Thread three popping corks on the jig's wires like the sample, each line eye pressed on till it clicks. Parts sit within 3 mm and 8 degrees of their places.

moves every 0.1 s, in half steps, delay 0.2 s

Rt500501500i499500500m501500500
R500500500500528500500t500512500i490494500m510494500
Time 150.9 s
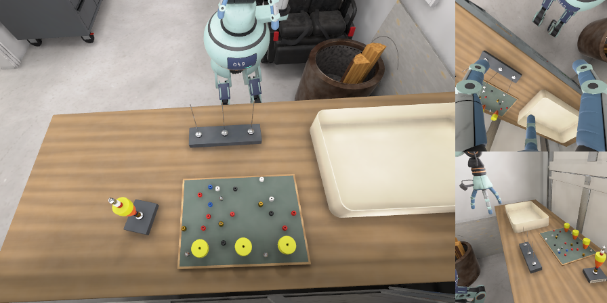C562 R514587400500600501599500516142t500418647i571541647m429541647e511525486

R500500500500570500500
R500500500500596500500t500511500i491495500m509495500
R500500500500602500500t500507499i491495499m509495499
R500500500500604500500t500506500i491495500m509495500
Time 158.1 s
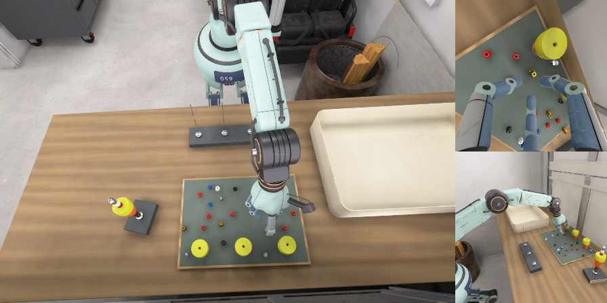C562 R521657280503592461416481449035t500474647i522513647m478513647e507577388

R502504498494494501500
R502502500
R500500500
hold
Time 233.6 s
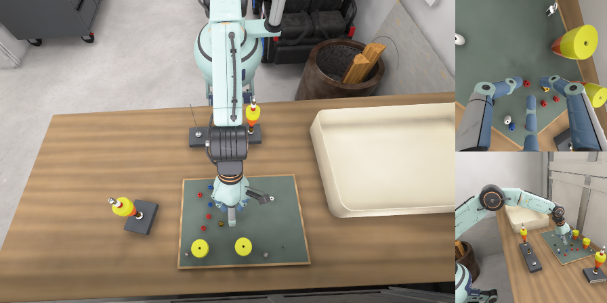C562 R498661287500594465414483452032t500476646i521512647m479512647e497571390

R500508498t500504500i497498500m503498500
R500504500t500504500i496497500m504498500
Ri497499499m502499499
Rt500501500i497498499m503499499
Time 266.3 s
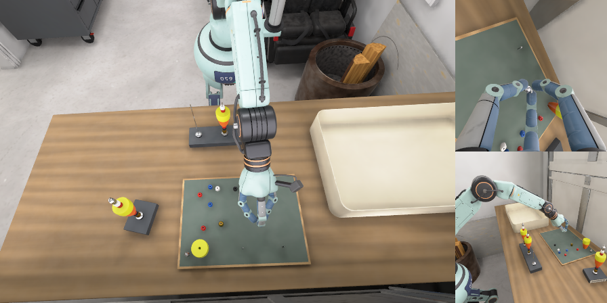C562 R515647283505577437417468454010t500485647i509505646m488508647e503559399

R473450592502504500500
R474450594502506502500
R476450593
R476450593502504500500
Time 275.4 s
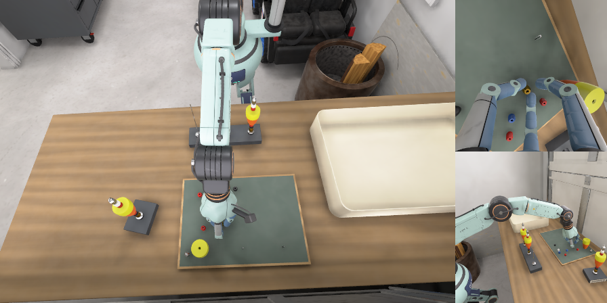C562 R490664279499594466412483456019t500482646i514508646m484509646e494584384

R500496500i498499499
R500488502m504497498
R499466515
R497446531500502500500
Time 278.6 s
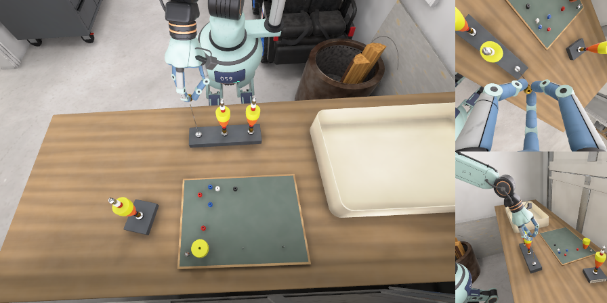C562 R470616354492594467405482473011t500484646i508504644m487508646e496527453

R500514500i501500500
R500518500
R500520500m502496498
R500530500
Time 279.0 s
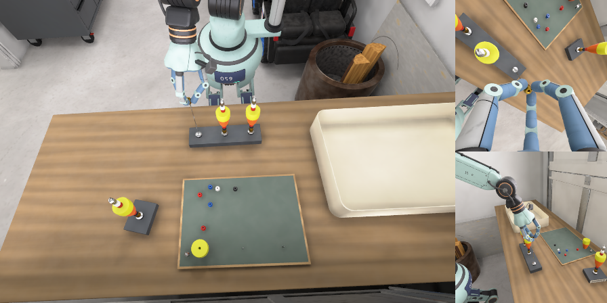C562 R470618354491594466405481473011t500484646i508504644m487508646e496527453

R500540500i499500500m503495498
R500540500
R500532500
R500518500m504496498
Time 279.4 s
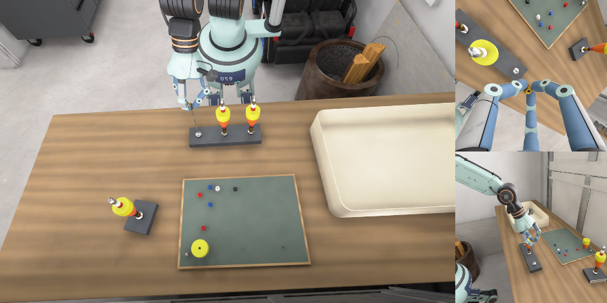C562 R470626354491594466405481473011t500484646i508505644m486508646e495528449

hold
R500500500
hold
R499498496t500503499m502497499
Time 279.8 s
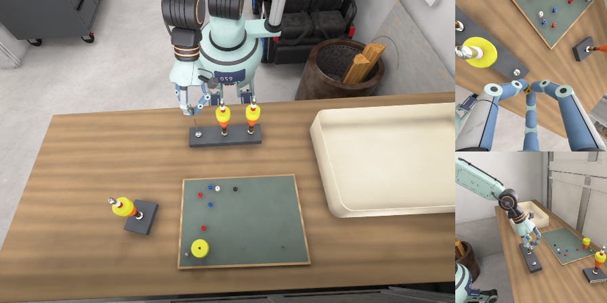C562 R470629354491594466405481473011t500484646i507504644m487508646e495528448

R497484484t500501500m501499500
R494470464500498500500t500499500i501501500m499501500
R497472439500496500500t500497500i503502500m497502500
R505484421500492500500t500490500i512507501m492505500
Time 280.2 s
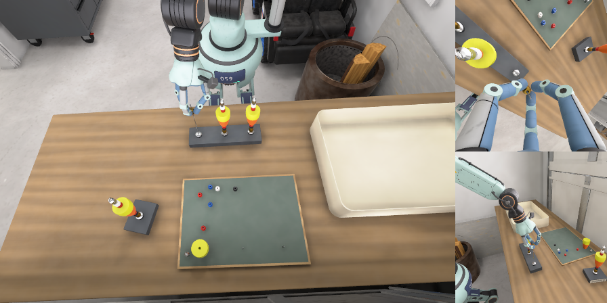C562 R469628352491594466405481473011t500484647i507504644m486508646e495528447

R518510416500492500500i512507502
R533534419500492498500i511506502
R550550430500490498500m497502501
R558556440498488500500
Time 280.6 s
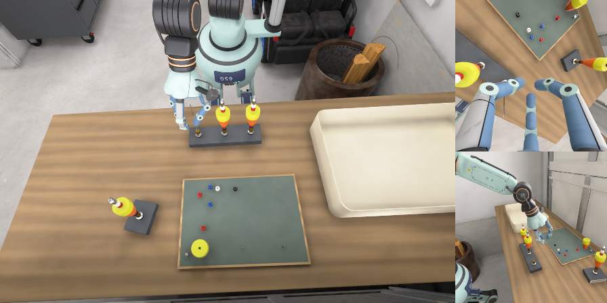C562 R472626335493594467407482468028t500476646i517510645m480511646e492534432

R564558445498488500500i502501501
R567558450500490498500
R567560450500488498500
R563560451498488498500
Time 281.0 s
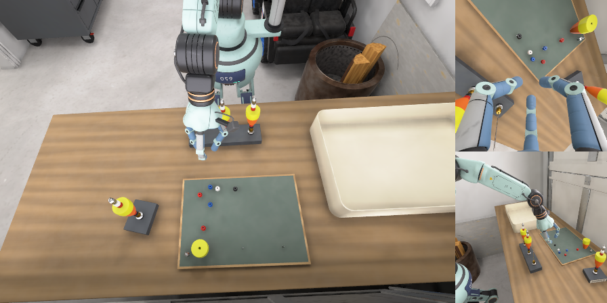C562 R483636323495594466409482462034t500475646i521512646m478513647e494539422

R555564453498490498500
R548566457500490498500
R530562467500492500500
R514548479
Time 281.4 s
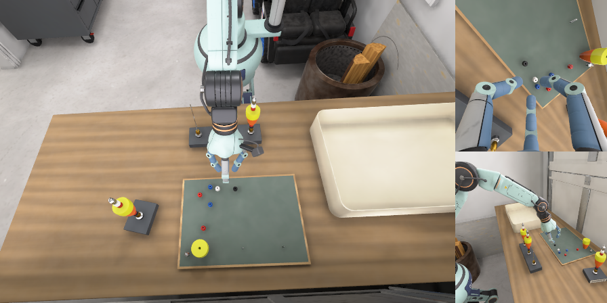C562 R497651311499594466413483454034t500475646i522513647m478513647e498551406

R504526491498498498500
hold
hold
hold
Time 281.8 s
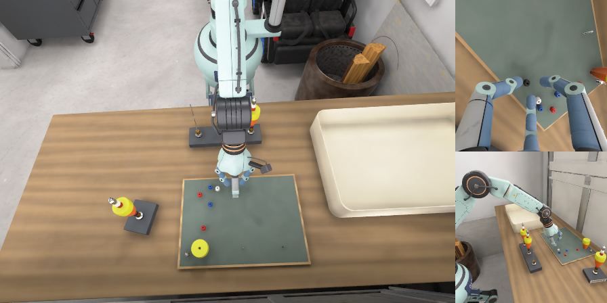C562 R500660307501594466415483451034t500475646i522513647m478513647e498555402

hold
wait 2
R501514496t500510500i491495500m505497500
R502528491
R500528490t500505500i495497500m505497500
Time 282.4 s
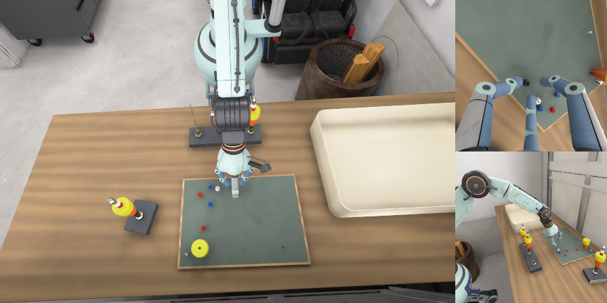C562 R500660307501594465415483451034t500475646i522513647m478513647e498555402

R500518492t500503500i496498500m505497500
R500510498i497498499m503498499
Rt500503499m503498498
R500502500t500503499i497498498m502498498
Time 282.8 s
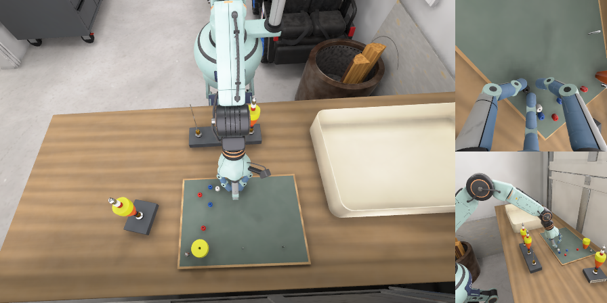C562 R501665305501594466415483451018t500483647i515509647m485509647e498559399

R500502500
R500496502
R499488504i499499500
R497466513
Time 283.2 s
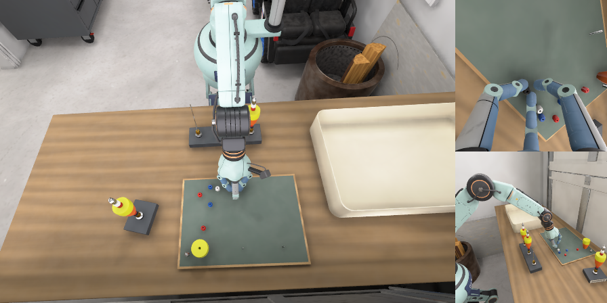C562 R501665305501594466415483451013t500485646i511507645m486509646e498558400

R491444525500502500500m501499500
R480424539500506500500
R469416552502510500500
R462416560502512500500
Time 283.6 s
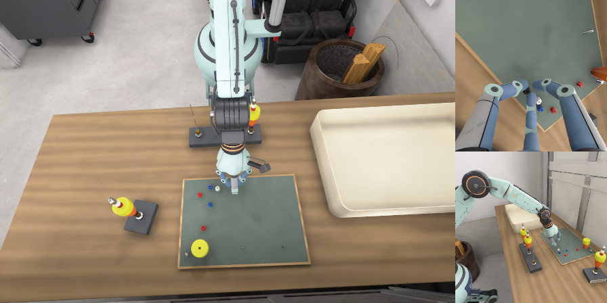C562 R499656309500594465414483452013t500485646i511506645m486509646e497551407

R459418562500512500500
R458420561500510502500
R456420561502512502500
R455422563502514500500
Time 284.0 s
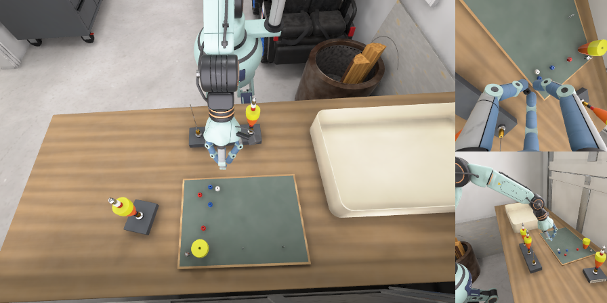C562 R492640321498594465411483459013t500486646i510506645m485509646e496541419

R454426568502516500500
R450440572502512500500
R450458572502508502500
R458476560502508502500
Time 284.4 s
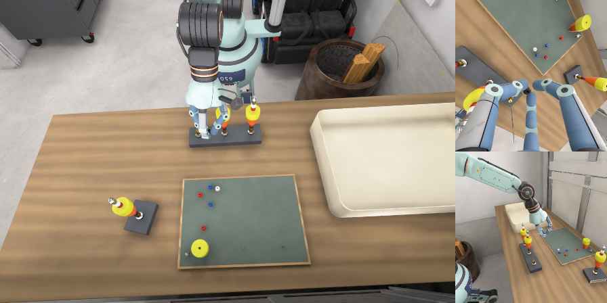C562 R481622337494594466407483469013t500486646i510506645m485509646e495530440

R469490546
R483498524500504500500
R495500507500502500500
hold
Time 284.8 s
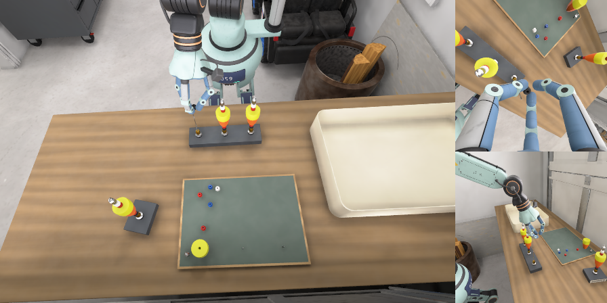C562 R473617348493594466405483472013t500486646i510506645m485509646e495528448

hold
hold
hold
hold
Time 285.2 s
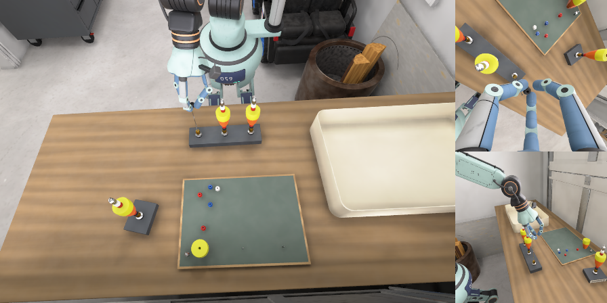C562 R473617349492594467405483473013t500486646i510506645m485509646e496528449

R492500512500500502500
R484502522503500503500
R486502520m503499499
R492504512502500502500
R497508505
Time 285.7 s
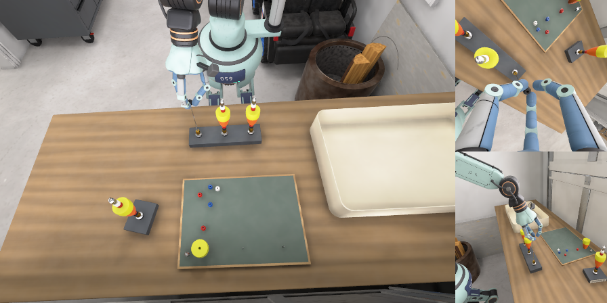C562 R470618352491594468405482473013t500486646i510506645m486509646e496527451

R498512502500500502500
R500518500
R500522500m501498499
R500530500
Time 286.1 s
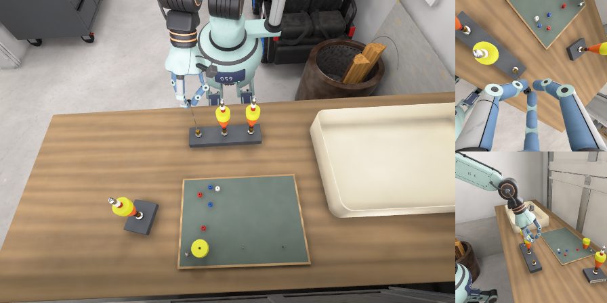C562 R470620353490594468406481473012t500486646i510506645m487510646e496527451

R500536500
R500536500
R500528500m500498500
R500516500
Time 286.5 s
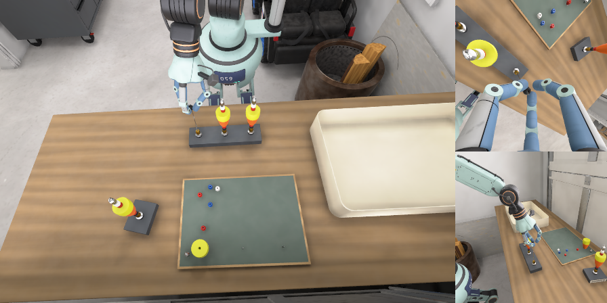C562 R470627353490594468406481473012t500486646i510506645m487509646e495528448

hold
hold
hold
R498488480t500501500
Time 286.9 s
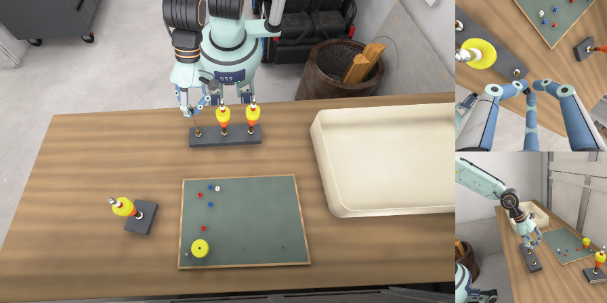C562 R470629353490594468406481473013t500486646i510506645m486509646e495528447

R495478458t500499500m501500500
R493486432502504498500t500496500i504502500m497502500
R495502413503506497500t500489501i510506501m492505501
R501526403503506497500i511506501m492504500
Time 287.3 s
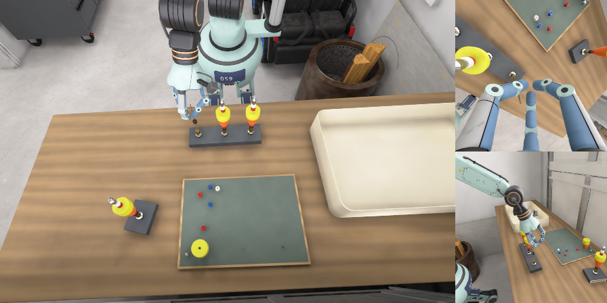C562 R469626347490594468406481473012t500486646i511506645m486508646e494529444

R508544408503506497500i508505501
R512554415503506497500t500497500m497501500
R513560419502504498500
R515564421502504498500i501501500
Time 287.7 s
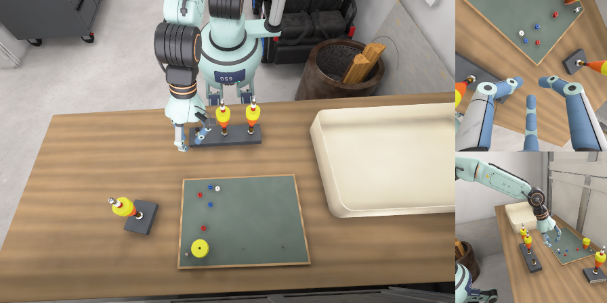C562 R470634325491596473404485478033t500475647i521512646m479512646e490540420

R514566423502506498500
R511570430502506500500
R509574439502506500500
R505564458502504498500
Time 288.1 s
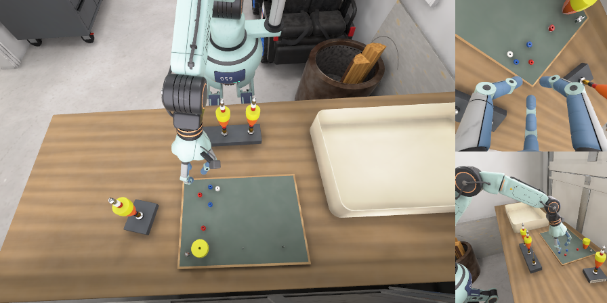C562 R472647310491597476403487481034t500475647i522513646m478512646e490551407

R501550475
R497526488
hold
hold
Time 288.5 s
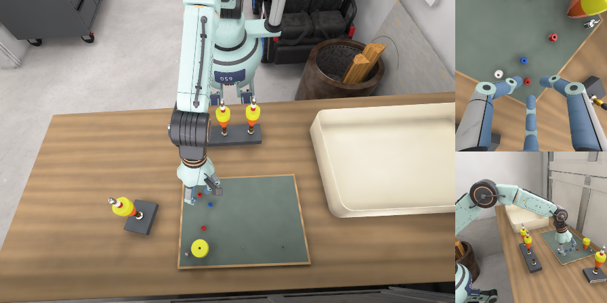C562 R473660302492597477402488483034t500475647i522513646m478512647e489564395

R500500502
hold
hold
hold
R500516498t500506500i491495500m509495500
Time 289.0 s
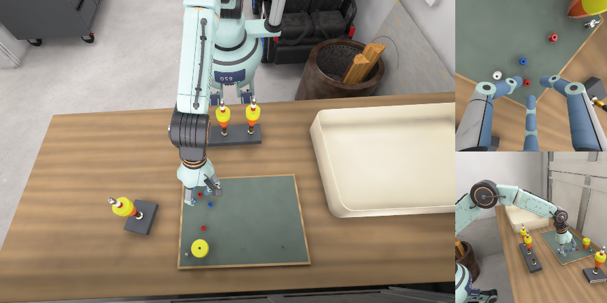C562 R473660302492597477402488483034t500475647i522513646m478512647e489564395

R499532494
R499532494i496498500m505497500
R499520496t500506500i496498500m504498500
Rt500502499i498499499m502499499
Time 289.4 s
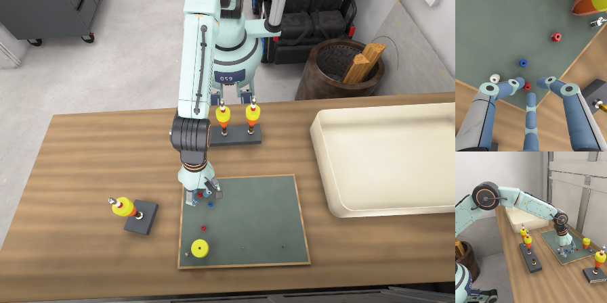C562 R473664301492597477402488483021t500480647i515509647m485509647e489566394

R500504500t500502499i496498499m504498499
Rt500502499i496498498m504498498
Ri497498499m503498499
R500498500
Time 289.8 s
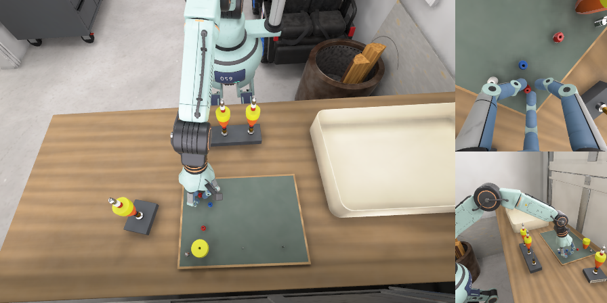C562 R473665301492597477402488483015t500483646i513508646m487508646e488567393

R498490502t500501500
R500468510
R502446520
R502428536
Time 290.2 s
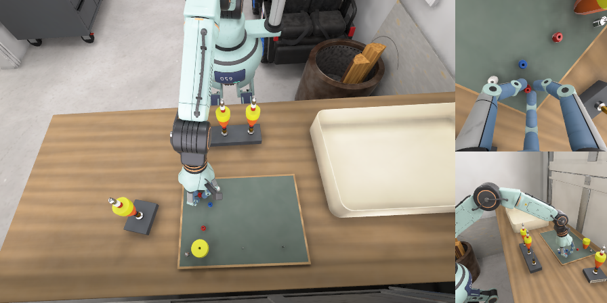C562 R473663302492597477402488483013t500483646i510506645m488508646e489565394

R499422551500498500500
R497420562502494500500
R496424566502494500500
R496426566502496500500t500502499m501497499
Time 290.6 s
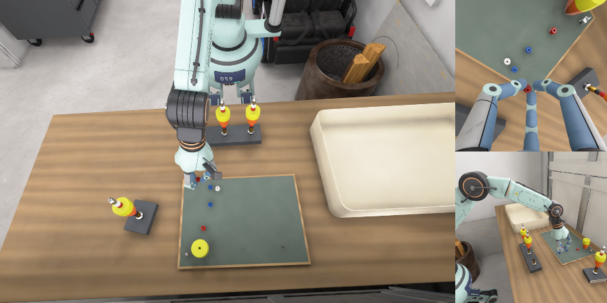C562 R473646312492597476403488481013t500483646i510506645m488508646e490552406

R495424569502496500500
R495426571502494500500
R495428571
R496432573500494500500
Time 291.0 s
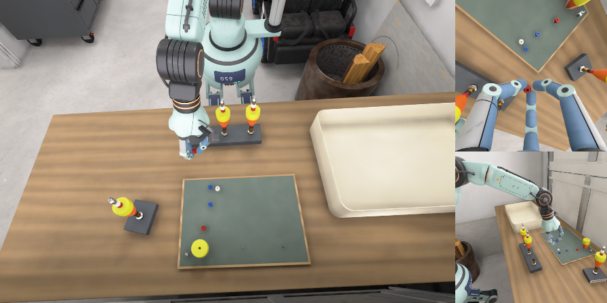C562 R472630327493597476403488477013t500483646i510506645m488507646e491539422

R496440577500492500500
R496456583
R496476583502496502500
R497494568
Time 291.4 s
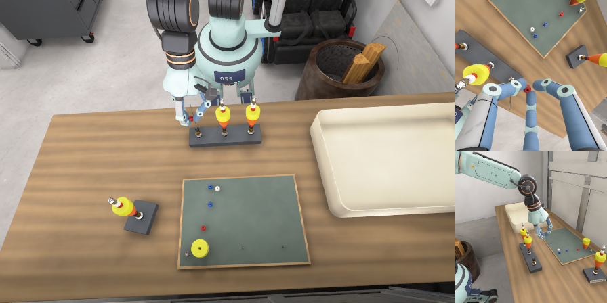C562 R471618342494597475404488473013t500483646i510506645m488507646e493532436

R496504546
R499506523
hold
hold
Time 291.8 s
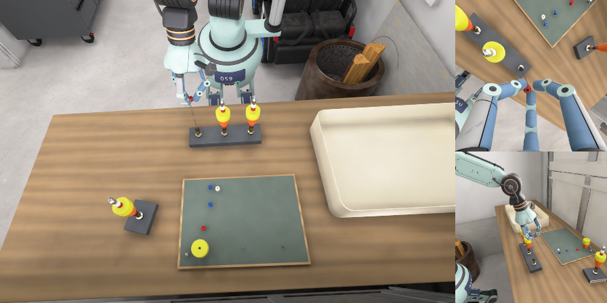C562 R471617355494597476405487472013t500483646i510506645m488507646e495528449

hold
hold
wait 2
R495502495500498498500
R490502492501498496500
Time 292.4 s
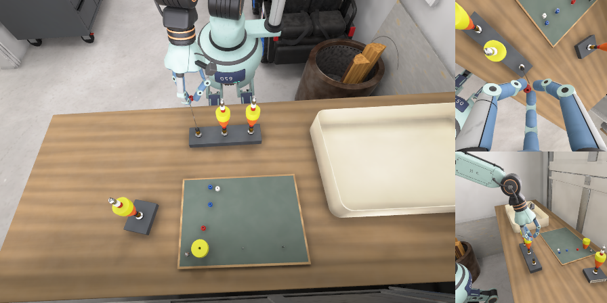C562 R471617355494597476405487472013t500483646i510506645m488507646e495528449

R490502492
R495504495500502498500
R500508498
R500514500
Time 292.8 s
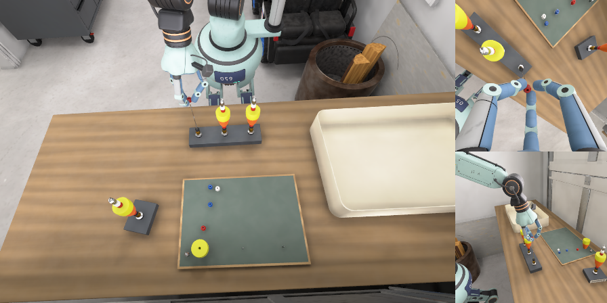C562 R469618354496597477405490471013t500483646i510506645m488507646e495528447

R500518500
R500522500
R500528500
R500536500
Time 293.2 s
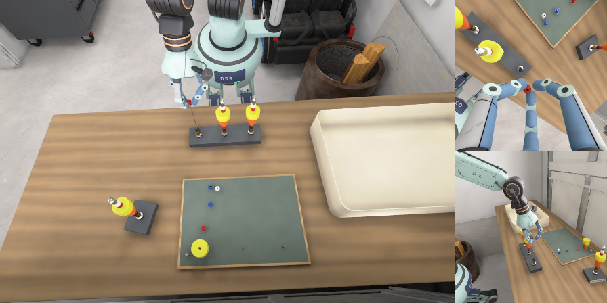C562 R469620354497597477405490472013t500483646i510506645m488507646e494528446

R500534500
R500528500
R500516500
hold
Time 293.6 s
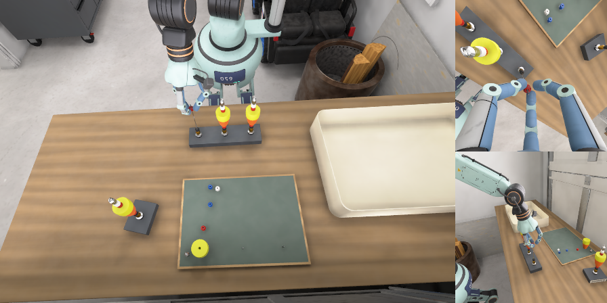C562 R469628354497597476405490472013t500483646i510506645m488507646e494529443

R500500500
hold
R501498496m501498499
R499490478t500501500m500499500
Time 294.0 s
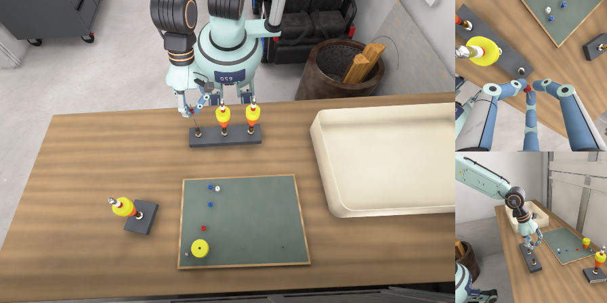C562 R469629354497597476405490472013t500483646i510506645m488507646e494529443

R500484455498498500500t500499500i501501500m499501500
R505492429494496501500t500495500i505503500m495503500
R508502408488496503500t500482500i517510501m484510500
R510512399484496503500t500475500i524514501m477514500
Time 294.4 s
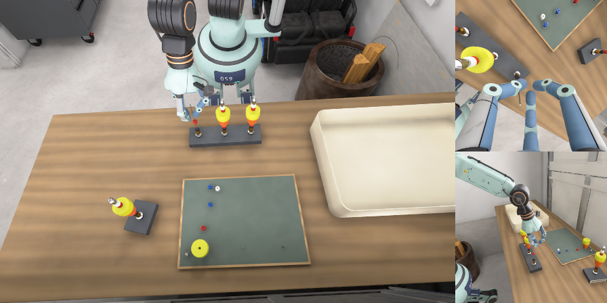C562 R470627347497597475405489471013t500483646i511506645m487507646e493531440

R512516399484496502500t500480500i521512501
R512516399486496501500t500489500m488507500
R512516397486496503500i506503500
R514518397484496503500
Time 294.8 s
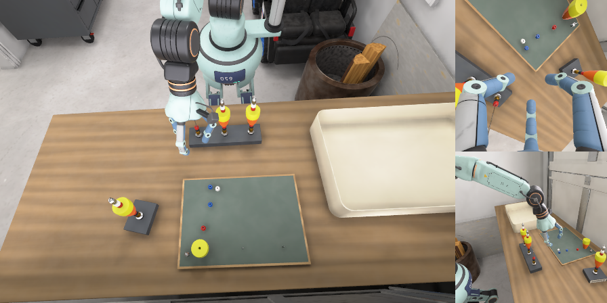C562 R472630322496594465406484469064t500459646i534520646m465520646e491539423

R514518398484496503500
R512518397484496503500
R512518397484494503500
R514518397484494502500
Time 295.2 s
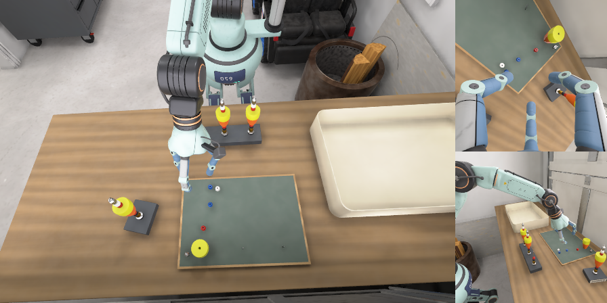C562 R474633302495590457407479469067t500458646i536521646m464521646e490547412

R512520399482496502500
R509528402482496504500
R507536410486496503500
R505540429488496503500
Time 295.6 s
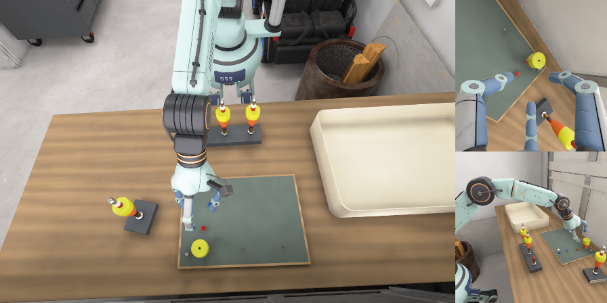C562 R477637280495585448409474468067t500458646i536521646m464521646e490561398

R501536451
R499522476494498501500
hold
hold
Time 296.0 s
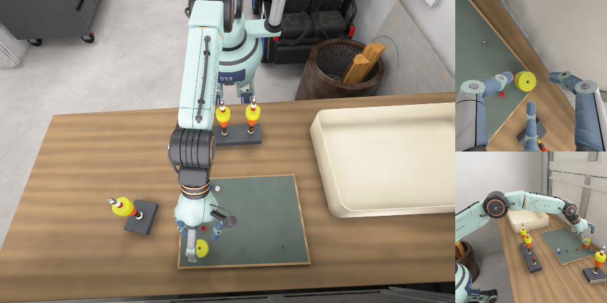C562 R478646266495581442410471467067t500458646i536521646m464521646e489578387

hold
hold
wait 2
R499520486t500510500i492495500m508495500
R498538472t500502500i497498500m503498500
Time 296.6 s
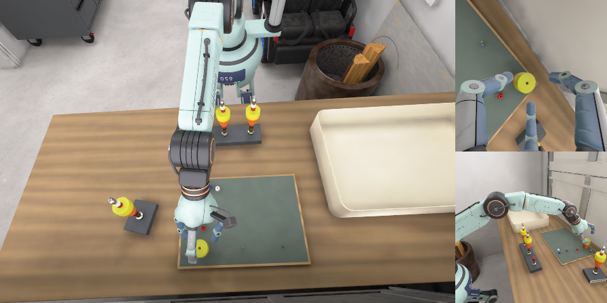C562 R478645266495581441410470467067t500458646i536521646m464521646e489578387

R498536474t500503500i497498500m503498500
R499520486t500505500i496498500m504498500
R499508496t500505500
Rt500505500
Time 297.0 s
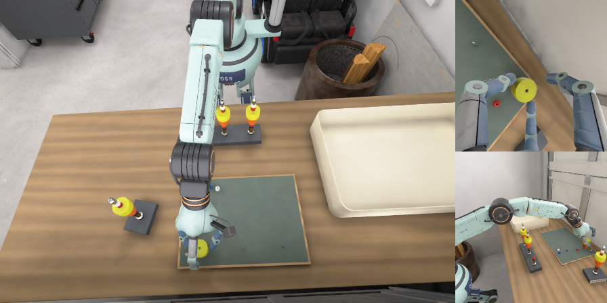C562 R477652261495581442410470467058t500462647i532518646m468518646e489587383

R500500498i497498500m503498500
Rt500502500i497499500
R500494500m503498499
R500486502t500503499i498499499
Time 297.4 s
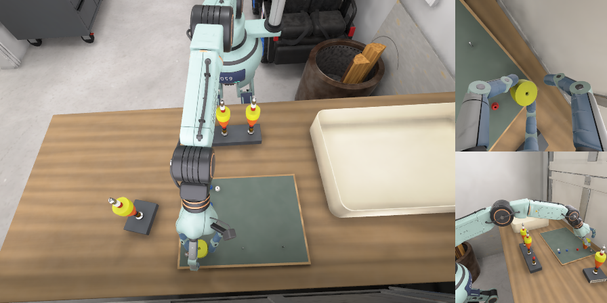C562 R477652261495581441410470467049t500467647i528516646m472517646e489588383

R500472500
R500460502
R499442515m502497500
R497428531502502500500
